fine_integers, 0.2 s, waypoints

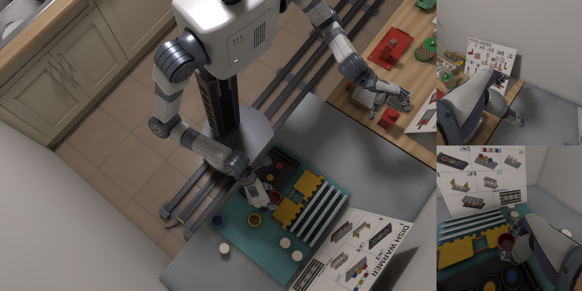R 496 -185 101, 26 45 -86, 88 -48 2, 28, tips 15 17 124, 16 74 125, 6 45 63, -10 41 57, -22 42 51. L 535 287 260, 59 -20 -78, -45 -89 -11, 96, tips 15 12 123, 21 -106 124, 4 -106 125, -13 -107 122, -28 -104 102. Base. Camera 650 -416 1421, -32 14 -94, 61 79 -9
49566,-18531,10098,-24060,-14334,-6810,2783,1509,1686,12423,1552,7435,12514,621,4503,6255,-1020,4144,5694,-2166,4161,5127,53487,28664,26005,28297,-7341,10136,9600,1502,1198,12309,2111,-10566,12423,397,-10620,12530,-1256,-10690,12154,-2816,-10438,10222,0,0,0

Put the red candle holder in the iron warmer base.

46322,-14623,10072,-23454,-15365,-6202,1283,1611,3462,12114,1728,5706,12128,622,4507,6240,-1044,4166,5682,-2101,4079,5175,53468,28673,25989,28297,-7339,10133,9600,1500,1195,12309,2112,-10563,12424,397,-10617,12531,-1257,-10692,12153,-2816,-10436,10223,-5,10,0
